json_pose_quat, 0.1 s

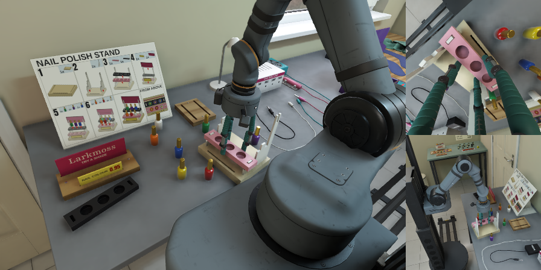R 387 -175 67, 0 0 -100, -16 99 0, 61. Base. Camera -16 258 582, 61 -47 -64, -56 -82 8
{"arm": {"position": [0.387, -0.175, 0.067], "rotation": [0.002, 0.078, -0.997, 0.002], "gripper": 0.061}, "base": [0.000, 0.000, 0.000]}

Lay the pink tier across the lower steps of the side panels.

{"arm": {"position": [0.387, -0.175, 0.065], "gripper": 0.051}}
